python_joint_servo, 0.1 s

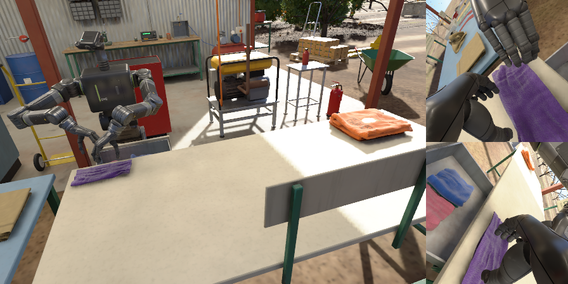R joints 80 44 -71 100 90 -59 -43, 522 -100 900, 31 1 -95, 2 100 2, 68, tips 15 5 124, 21 89 125, 4 89 125, -12 90 122, -28 91 109. L joints 81 5 -52 46 82 -78 -62, 632 -13 900, 14 -2 -99, 2 100 -2, 68, tips 15 -5 125, 21 -88 125, 4 -88 125, -12 -89 121, -28 -91 109. Torso joints 230. Base. Camera 1767 213 1516, -85 22 -48, 28 96 -6
right.servo_j([1.390, 0.763, -1.238, 1.752, 1.570, -1.032, -0.744])
right.gripper.move(0.068)
right.move_thumb(0.015, 0.005, 0.124)
right.move_index(0.021, 0.089, 0.125)
right.move_middle(0.004, 0.089, 0.125)
right.move_ring(-0.012, 0.090, 0.122)
right.move_little(-0.028, 0.091, 0.109)
left.servo_j([1.412, 0.087, -0.905, 0.798, 1.436, -1.363, -1.090])
left.gripper.move(0.068)
left.move_thumb(0.015, -0.005, 0.125)
left.move_index(0.021, -0.088, 0.125)
left.move_middle(0.004, -0.088, 0.125)
left.move_ring(-0.012, -0.089, 0.121)
left.move_little(-0.028, -0.091, 0.109)
torso.move(0.230)
base.move(0.000, 0.000, 0.000)

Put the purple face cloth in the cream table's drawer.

right.servo_j([1.275, 0.728, -1.028, 1.787, 1.475, -1.167, -0.724])
right.move_little(-0.028, 0.091, 0.108)
left.servo_j([1.368, 0.056, -0.717, 0.872, 1.254, -1.459, -1.063])
left.move_little(-0.028, -0.090, 0.109)
torso.move(0.211)
